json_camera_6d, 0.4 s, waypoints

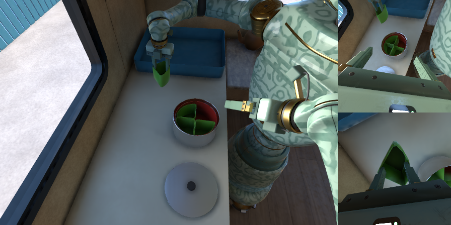R -37 -214 867, 2 59 81, 96 21 -18, 49. L 213 -12 500, -30 -13 95, 94 15 32, 110. Base. Camera 756, -3 -60 -80
{"right": {"position": [-0.037, -0.214, 0.867], "rotation": [0.280, -0.778, 0.562, 0.960, 0.213, -0.183], "gripper": 0.049}, "left": {"position": [0.213, -0.012, 0.500], "rotation": [0.180, -0.981, -0.074, 0.936, 0.148, 0.318], "gripper": 0.110}, "base": [0.000, 0.000, 0.000]}

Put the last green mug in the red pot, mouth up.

{"right": {"position": [0.030, -0.172, 0.810], "rotation": [-0.008, -0.802, 0.597, 0.999, -0.025, -0.021], "gripper": 0.053}, "left": {"position": [0.213, -0.012, 0.499], "rotation": [0.181, -0.981, -0.073, 0.936, 0.148, 0.319], "gripper": 0.110}, "base": [0.000, 0.000, 0.000]}
